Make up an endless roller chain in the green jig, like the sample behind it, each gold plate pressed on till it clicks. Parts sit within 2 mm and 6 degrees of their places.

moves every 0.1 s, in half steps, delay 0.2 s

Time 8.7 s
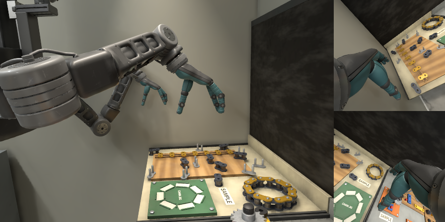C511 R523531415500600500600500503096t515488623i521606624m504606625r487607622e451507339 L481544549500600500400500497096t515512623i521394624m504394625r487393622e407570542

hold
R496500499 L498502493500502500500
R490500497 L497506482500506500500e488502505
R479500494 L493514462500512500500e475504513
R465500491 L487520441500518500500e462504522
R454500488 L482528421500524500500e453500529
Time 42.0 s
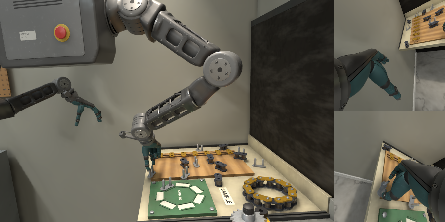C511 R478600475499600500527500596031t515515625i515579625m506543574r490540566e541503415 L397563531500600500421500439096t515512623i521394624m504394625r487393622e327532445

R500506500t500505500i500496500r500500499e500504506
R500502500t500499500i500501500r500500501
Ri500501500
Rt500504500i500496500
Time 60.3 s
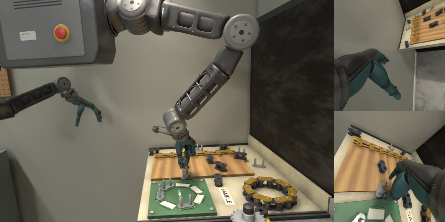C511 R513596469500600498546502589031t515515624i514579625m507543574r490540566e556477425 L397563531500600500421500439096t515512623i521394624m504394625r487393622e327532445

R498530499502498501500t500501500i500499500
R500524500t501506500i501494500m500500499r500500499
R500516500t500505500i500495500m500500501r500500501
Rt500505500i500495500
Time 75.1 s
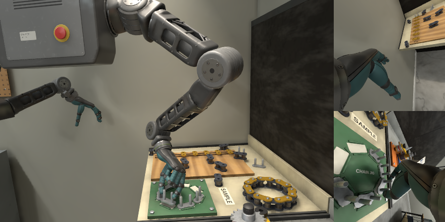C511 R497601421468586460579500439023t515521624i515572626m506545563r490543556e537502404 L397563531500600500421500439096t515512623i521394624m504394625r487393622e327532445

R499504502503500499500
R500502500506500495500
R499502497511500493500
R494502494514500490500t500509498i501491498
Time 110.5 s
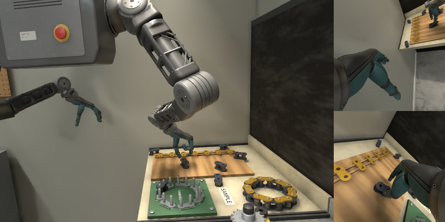C511 R515598494504600500596497528019t515523624i515571625m507543574r490540566e520519406 L397563531500600500421500439096t515512623i521394624m504394625r487393622e327532445

R500530500
R500526500
R500518500t500505499i500496499r500500499
R500512500t500505500i500496500r500501500
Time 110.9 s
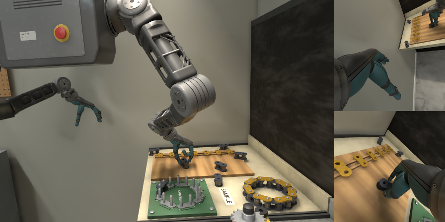C511 R515605494504600501596496528019t515523624i515571625m507543574r490540566e518520407 L397563531500600500421500439096t515512623i521394624m504394625r487393622e327532445

Rt500511500i500490500
Rt500510501i500491501
Rt501501500i500499500
Rt501505498i501497498m500500499r500500499
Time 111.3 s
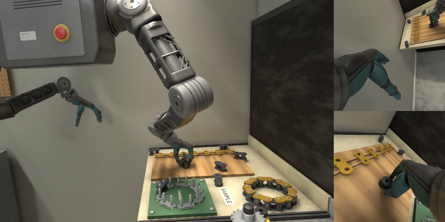C511 R515607494504600501596496528012t514528624i515567625m507543574r490541566e516521408 L397563531500600500421500439096t515512623i521394624m504394625r487393622e327532445

Rt501506497i501496498m500500497r500500497
R502498501t501508498i501494499
R502488501t500506499m500500497r500500497
R500474500i500496499m500500497r500500497e512490495
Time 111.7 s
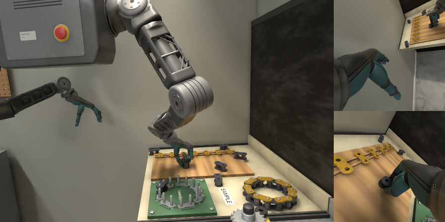C511 R515608494504600501596496528004t515533624i516560624m507544573r490541565e517521408 L397563531500600500421500439096t515512623i521394624m504394625r487393622e327532445

R499454497t501506498i501494498m500500497e520482489
R499438491500498500500t501508498i501492498m500500497r500500497
R496446472500488500500t501509497i501491497m500500497
R491466447500478500500t501509498i501490497m500500497r500501497
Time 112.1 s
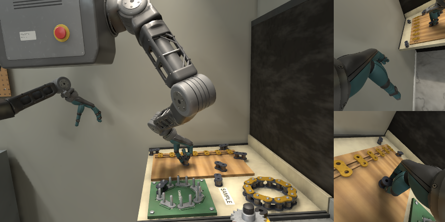C511 R515602494504600502596496528001t515535623i516559624m507544569r490541561e519519407 L397563531500600500421500439096t515512623i521394624m504394625r487393622e327532445

R487486419500468500500m500500497e549420450
R483496399500460500500r500501498e557402451
R481500385500454500500m500501498r500501498e558392461
R479500378500452500500e568392492
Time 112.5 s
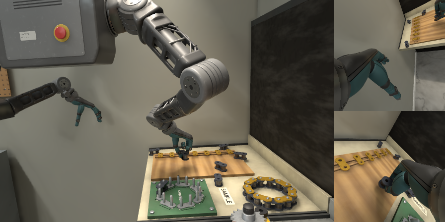C511 R513594483504600502591495542001t515535623i516559625m507544565r490542558e527507398 L397563531500600500421500439096t515512623i521394624m504394625r487393622e327532445

R479498378500450500500e583400536
R481498379500450500500e581424569
R483500380500452500500e561452573
R483500380498452499500e539472558
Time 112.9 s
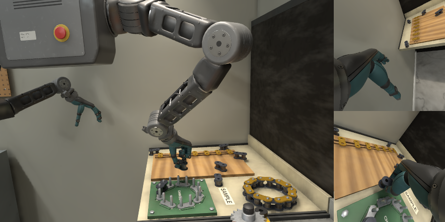C511 R509594457503600504570495571001t515536624i516559625m507545563r490543556e542485397 L397563531500600500421500439096t515512623i521394624m504394625r487393622e327532445

R484498384498454499500e522486538
R484500390499458502500e511496520
R485506412499466502500e502504507
R490510436498474499500e497510501
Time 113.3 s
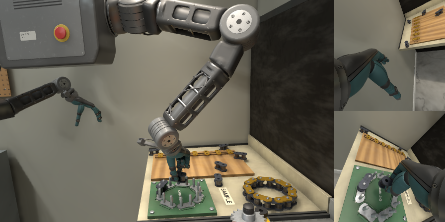C511 R505594432503600504541495591001t515536624i516559625m507545563r490543556e551477409 L397562531500600500421500439096t515512623i521394624m504394625r487393622e327532445

R494512467498484499500e496510499
R498510487e497510501
hold
R500502500
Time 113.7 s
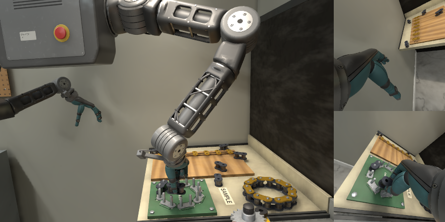C511 R503596417501600505522495597001t515536624i516559625m507545563r490543556e551479409 L397563531500600500421500439096t515512623i521394624m504394625r487393622e327532445

hold
hold
hold
hold
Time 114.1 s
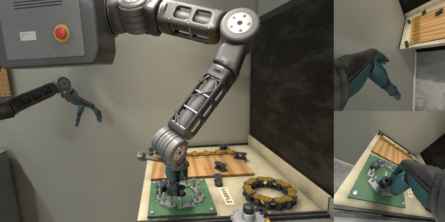C511 R502597417501600504522496598001t515536624i516559625m507545563r490543556e551480409 L397563531500600500421500439096t515512623i521394624m504394625r487393622e327532445

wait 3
R500502500502500501500
R499506497
R499508497
R500508500
R501506503
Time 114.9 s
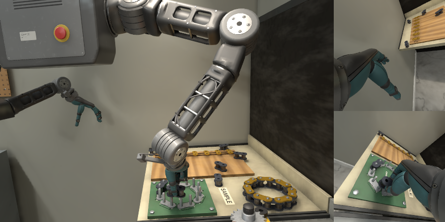C511 R502598416501600505521495598001t515536624i516559625m507545563r490543556e550480409 L397563531500600500421500439096t515512623i521394624m504394625r487393622e327532445

R501504503
R499506502
R500510500
R500516500
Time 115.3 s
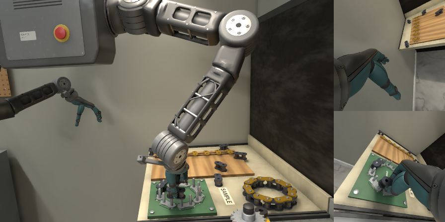C511 R502599417501600505522495598001t515535624i516559625m507545563r490543556e550481408 L397563531500600500421500439096t515512623i521394624m504394625r487393622e327532445

R500522500
R500524500
R500524500
R500518500
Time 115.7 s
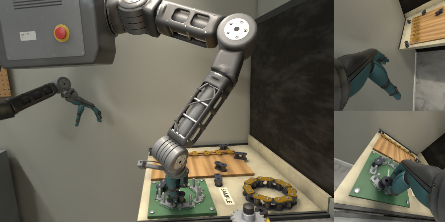C511 R502603417501600505522495598001t515535624i516559625m507545563r490543556e548483407 L397563531500600500421500439096t515512623i521394624m504394625r487393622e327532445

R500512500t500507498i501492497
Rt500502499i500497499
Rt500499500i500501500
Rt500497500i500503500
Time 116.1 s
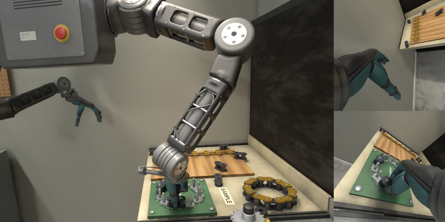C511 R502607417501600505522495598001t515535624i516559624m507545563r490543556e547486406 L397563531500600500421500439096t515512623i521394624m504394625r487393622e327532445

Rt500495500i500505500
Rt500488500i499511500m500498503r500499504
Rt500488501i499509501m500498505r500499505
Rt500493501m499499509r500499505
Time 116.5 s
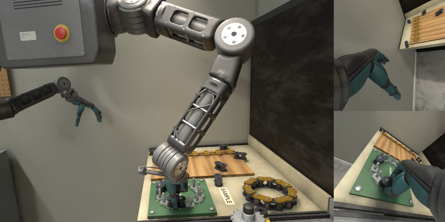C511 R502607417501600505522495598007t515531623i516563625m507545563r490543556e547486406 L397563531500600500421500439096t515512623i521394624m504394625r487393622e327532445

R500498500m499500506r500499505
R500488500m500500503r500499505
R502474501m500500502
R505456504m500500502
